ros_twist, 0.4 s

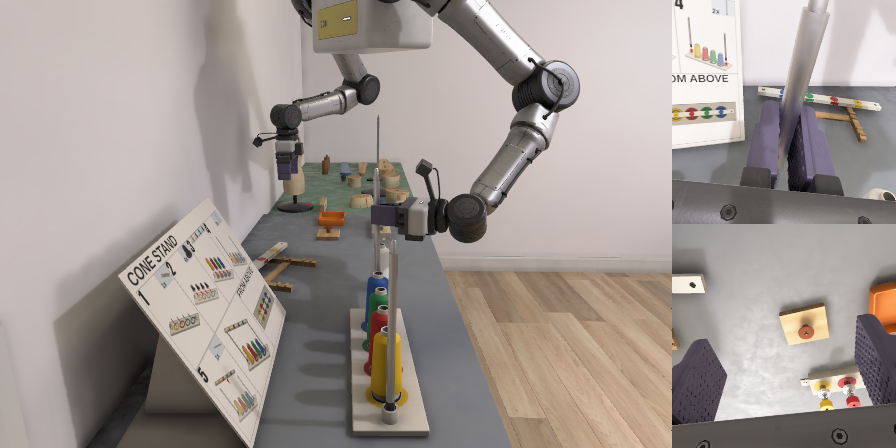R 110 -300 211, 0 0 -100, -57 -82 0, 94. L 155 311 233, 69 -72 -2, -72 -69 0, 11. Base. Camera 659 1133 497, -43 -86 -29, -89 45 -1

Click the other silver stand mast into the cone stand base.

right_twist: {linear: {x: 0.000, y: 0.000, z: 0.000}, angular: {x: 0.00, y: 0.00, z: 0.00}}
right_gripper: {position: 0.094}
left_twist: {linear: {x: -0.002, y: 0.007, z: -0.011}, angular: {x: -0.02, y: -0.03, z: 0.03}}
left_gripper: {position: 0.000}
cmd_vel: {linear: {x: 0.000, y: 0.000}, angular: {z: 0.000}}
